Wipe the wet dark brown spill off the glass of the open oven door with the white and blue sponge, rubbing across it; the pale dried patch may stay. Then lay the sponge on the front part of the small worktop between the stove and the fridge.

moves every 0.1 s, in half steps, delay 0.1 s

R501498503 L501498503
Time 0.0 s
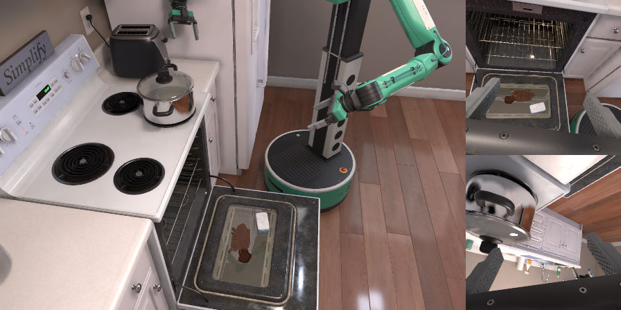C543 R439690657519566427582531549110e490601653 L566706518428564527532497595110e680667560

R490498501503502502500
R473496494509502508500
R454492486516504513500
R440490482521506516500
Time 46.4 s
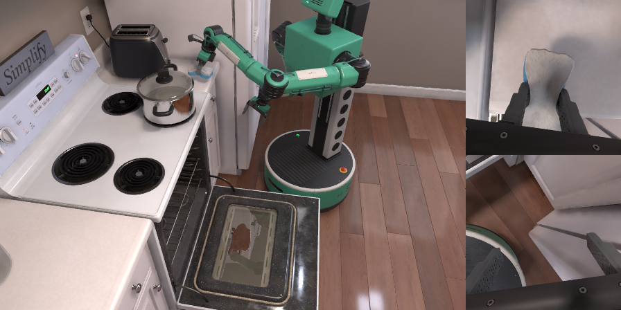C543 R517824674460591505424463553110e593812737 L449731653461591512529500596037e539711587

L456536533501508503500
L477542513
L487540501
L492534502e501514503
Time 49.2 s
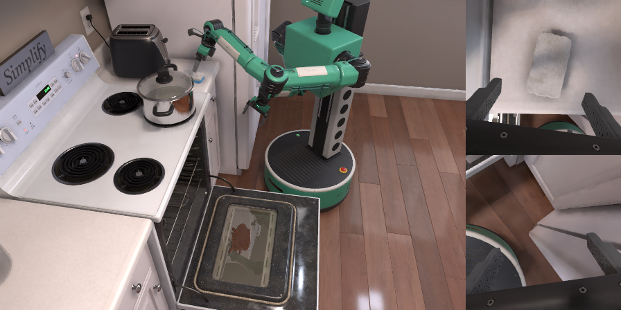C543 R517824674460591505423463553110e593811737 L453724653461591512529500596106e538707590

L558462464499488494500
L542474473501492496500e514484468
L525484483499496497500
L512492493498498499500
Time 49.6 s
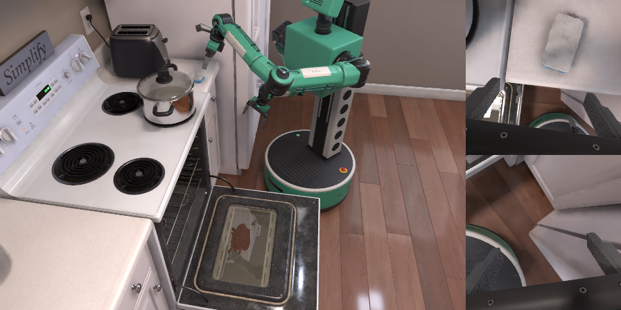C543 R517824674460591505423463553110e593811737 L463716645463592509522500598110e542703580

L504498501
hold
hold
hold
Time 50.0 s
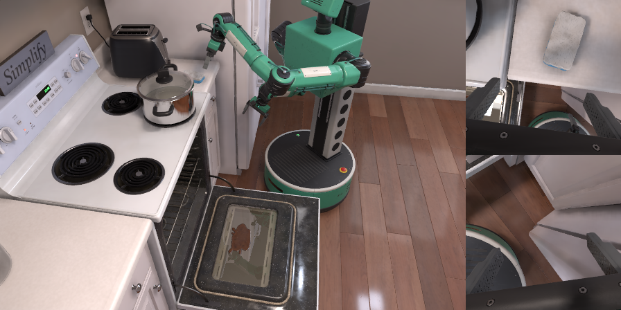C543 R517824674460591505423463553110e593811737 L464716645463593508521500598110e542702580

hold
hold
hold
hold
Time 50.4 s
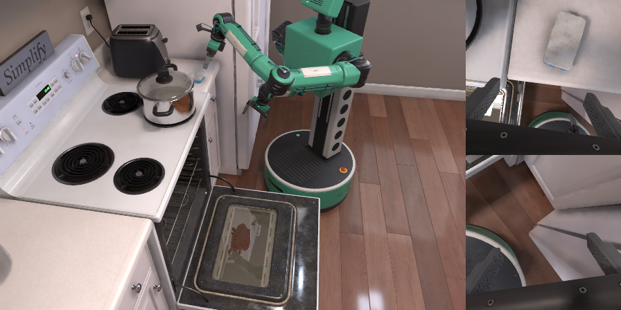C543 R517824674460591505423463553110e593811737 L464716645463593508521500598110e542702580

hold
hold
hold
hold
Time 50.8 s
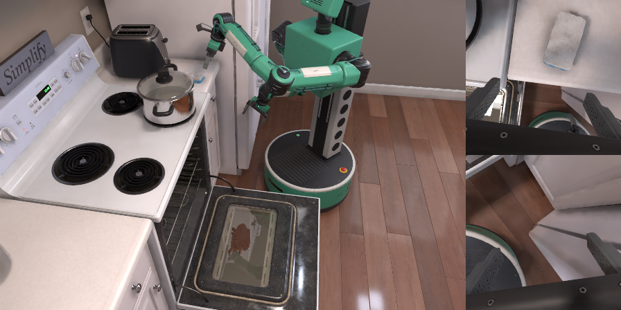C543 R517824674460591505423463553110e593811737 L464716645463593508521500598110e542702580

hold
hold
hold
hold
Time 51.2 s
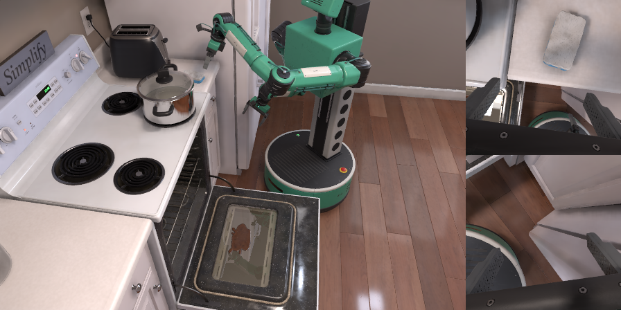C543 R517824674460591505423463553110e593811737 L464716645463593508521500598110e542702580

done
